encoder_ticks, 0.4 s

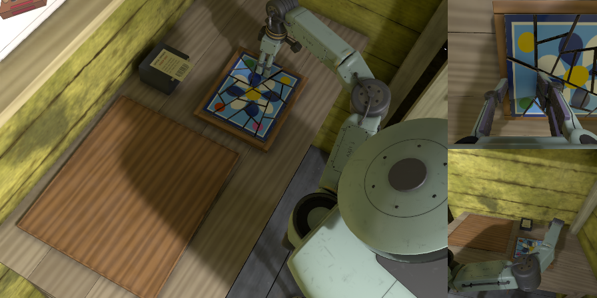R joints 76 110 -99 72 -69 88 157, 697 -393 52, 0 0 -100, -29 96 0, 53. Torso joints 563. Base. Camera 172 477 1267, 29 -39 -87, -70 -71 9
2912,3297,921,2867,1267,3048,3840,53,563,0,0,2048

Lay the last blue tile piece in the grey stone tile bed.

2915,3291,917,2873,1263,3041,3841,48,563,0,0,2048
